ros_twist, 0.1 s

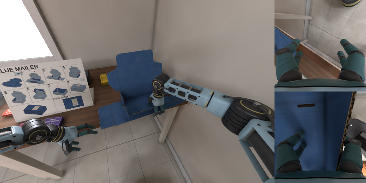R 544 -74 794, 4 2 -100, -92 -38 -5, 66, tips 18 -46 131, 19 36 131, -19 36 131, -19 -47 131. L 347 290 774, 30 -37 -88, -57 67 -48, 99, tips 19 58 131, 19 -58 131, -19 -58 131, -19 58 131. Base. Head 4 42. Camera 132 8 1311, 74 5 -67, 7 -100 0

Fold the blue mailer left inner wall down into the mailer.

right_twist: {linear: {x: 0.000, y: 0.000, z: 0.000}, angular: {x: 0.00, y: 0.00, z: 0.00}}
right_gripper: {position: 0.048}
right_thumb: {thumb_x: 0.000, thumb_y: 0.000, thumb_z: 0.000}
right_index: {index_x: 0.000, index_y: 0.000, index_z: 0.000}
right_middle: {middle_x: 0.000, middle_y: 0.000, middle_z: 0.000}
right_ring: {ring_x: 0.000, ring_y: 0.000, ring_z: 0.000}
left_twist: {linear: {x: 0.000, y: 0.000, z: 0.000}, angular: {x: 0.00, y: 0.00, z: 0.00}}
left_gripper: {position: 0.099}
left_thumb: {thumb_x: 0.000, thumb_y: 0.000, thumb_z: 0.000}
left_index: {index_x: 0.000, index_y: 0.000, index_z: 0.000}
left_middle: {middle_x: 0.000, middle_y: 0.000, middle_z: 0.000}
left_ring: {ring_x: 0.000, ring_y: 0.000, ring_z: 0.000}
cmd_vel: {linear: {x: 0.000, y: 0.000}, angular: {z: 0.00}}
head: {pan: 0.00, tilt: 0.00}
